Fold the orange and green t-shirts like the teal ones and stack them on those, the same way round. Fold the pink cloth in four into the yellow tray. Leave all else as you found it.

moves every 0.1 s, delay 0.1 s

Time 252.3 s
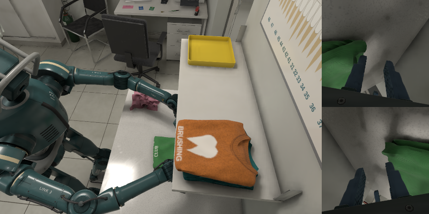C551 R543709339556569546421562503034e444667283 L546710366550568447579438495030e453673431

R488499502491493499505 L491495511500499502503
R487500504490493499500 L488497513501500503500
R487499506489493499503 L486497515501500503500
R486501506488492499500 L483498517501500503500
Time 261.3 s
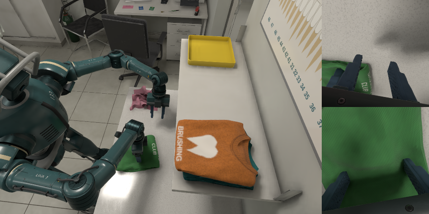C551 R477722355500600500495500600089e446648289 L498706395494594466600504494043e443664462

R500502500500508500500
hold
hold
hold
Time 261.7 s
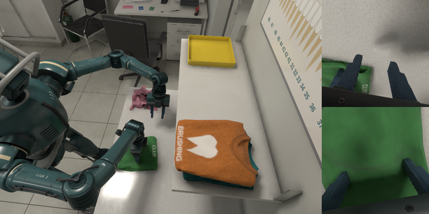C551 R477722355500600500506500600089e446648289 L498706395494594466600504494043e443664462

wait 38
R500490499500497500497e498491498 L500500499
R500479498500493500495 L500500498
R501475497501491500500 L500500496
R501478497501490500497 L499500496
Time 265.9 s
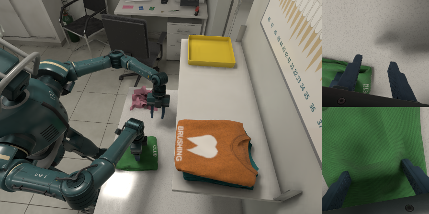C551 R477718355500600500501501600084e445645289 L498707395494594466600504494043e443664462

R502485496501489499500 L499501496
R503492495501488498497 L499501496
R504496494501486497500 L500501494
R505497493501486497497 L500500493
